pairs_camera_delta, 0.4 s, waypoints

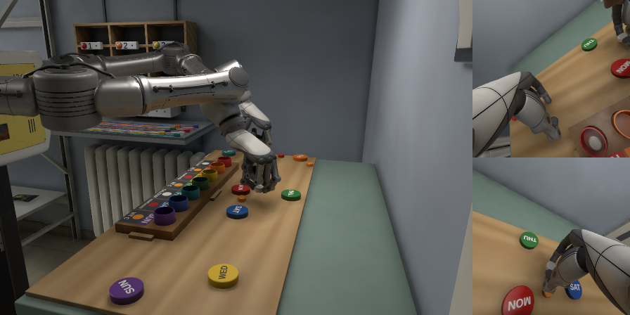R 52 77 835, 0 96 27, 78 17 -60, 7, tips 17 35 122, 18 70 124, 7 47 74, -11 44 66. L 45 -21 1062, -18 93 32, -95 -25 17, 18, tips 16 -27 123, 17 -75 124, 7 -47 79, -11 -44 71. Base. Camera 1208, 0 -96 -28

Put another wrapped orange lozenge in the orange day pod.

R: position x=-95 y=-27 z=-22 rotation rx=+3.2 ry=-22.7 rz=+2.5 grip=-7 thumb thumb_x=+0 thumb_y=+2 thumb_z=-1 index index_x=+0 index_y=-3 index_z=-1 middle middle_x=+0 middle_y=+0 middle_z=+0 ring ring_x=+0 ring_y=+0 ring_z=+0 | L: position x=+145 y=-5 z=+27 rotation rx=-1.6 ry=-1.4 rz=-9.3 thumb thumb_x=+0 thumb_y=+0 thumb_z=+0 index index_x=+0 index_y=+0 index_z=+0 middle middle_x=+0 middle_y=+0 middle_z=+1 ring ring_x=+0 ring_y=+0 ring_z=+0 | base forward=+0 left=+0 turn_left=+0.0
